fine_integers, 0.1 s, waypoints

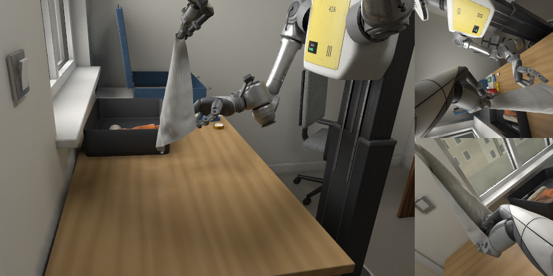R 589 148 233, 62 68 -39, 74 -68 0, 16, tips 16 35 134, 25 68 135, 7 67 135, -11 43 71. L 628 144 482, 36 -53 -77, 82 57 -1, 0, tips 17 -43 135, 21 -54 135, 7 -48 134, -11 -46 60. Base. Camera 791 1065 551, -24 -90 -36, -97 23 5
58931,14795,23324,-21072,-9238,-13978,1642,1600,3494,13390,2538,6768,13521,665,6744,13497,-1062,4296,7105,62823,14390,48192,11544,22080,-4288,0,1723,-4316,13513,2143,-5376,13542,680,-4832,13423,-1106,-4624,6019,0,0,0

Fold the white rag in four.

59125,14791,23313,-20992,-9379,-13891,1486,1600,3594,13390,2538,6568,13521,666,6626,13403,-1061,4390,7135,62799,14417,48205,11512,22159,-4173,0,2103,-7436,12086,2100,-3713,12833,470,-3718,12694,-1102,-4581,6032,1,-4,0
